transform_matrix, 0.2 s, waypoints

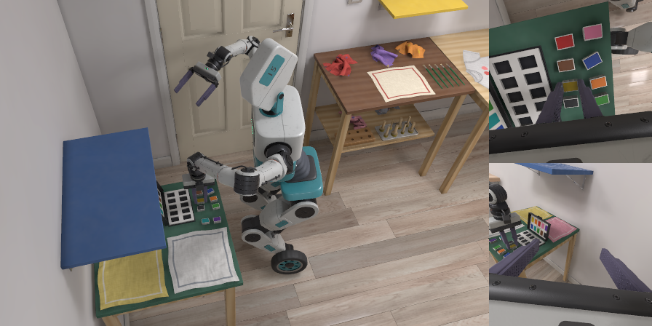R 434 -134 1081, 63 68 -38, 73 -68 0, 128. L 386 251 821, 0 0 -100, -99 -15 0, 31. Base. Camera 263 1407 2419, -4 -65 -76, -100 5 1
right matrix: 0.257 0.731 0.632 0.434 0.275 -0.683 0.677 -0.134 0.926 0.000 -0.377 1.081; gripper: 0.128
left matrix: 0.152 -0.988 0.004 0.386 -0.988 -0.152 -0.001 0.251 0.002 -0.003 -1.000 0.821; gripper: 0.031
base: 0.000 0.000 0.000

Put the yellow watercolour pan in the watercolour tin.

left matrix: 0.152 -0.988 0.003 0.387 -0.988 -0.152 -0.002 0.251 0.002 -0.003 -1.000 0.828; gripper: 0.028
